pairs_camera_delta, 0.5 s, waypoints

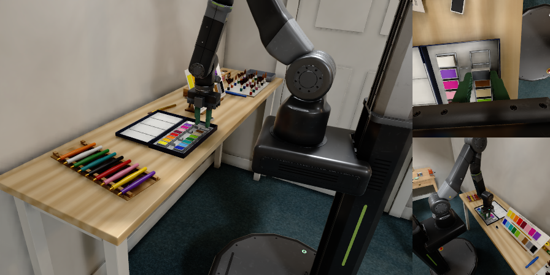R -13 -55 1116, -5 87 49, 90 25 -36, 31. Base. Camera 497, 7 -89 -45

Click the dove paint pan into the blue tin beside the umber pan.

position x=-1 y=+13 z=+6 rotation rx=+0.0 ry=-0.2 rz=-0.1 grip=-30 | base forward=+0 left=+0 turn_left=+0.0
